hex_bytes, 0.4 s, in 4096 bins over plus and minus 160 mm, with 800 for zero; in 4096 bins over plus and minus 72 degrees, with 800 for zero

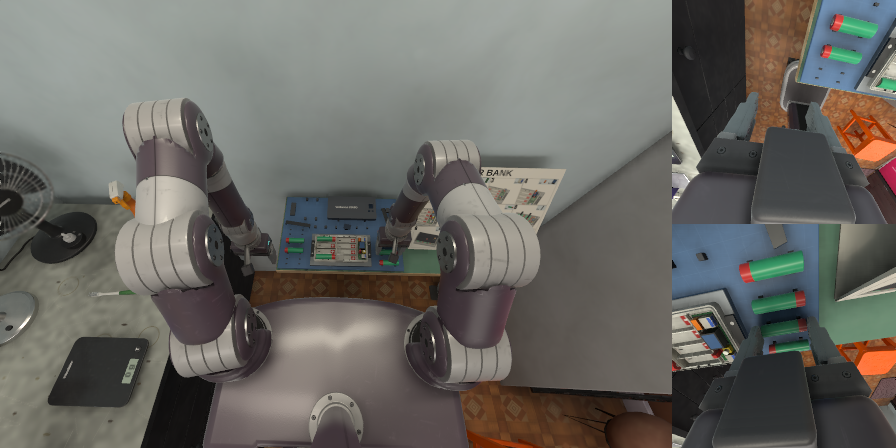R 180 819 372, 0 100 0, 100 0 -2, 64. L -230 748 313, 0 100 0, 100 0 -3, 70. Base. Camera 1734, 0 86 50, 100 0 0

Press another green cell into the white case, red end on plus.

7FE7FC7977FF80A7FF6BD80080080080080080041F800800800
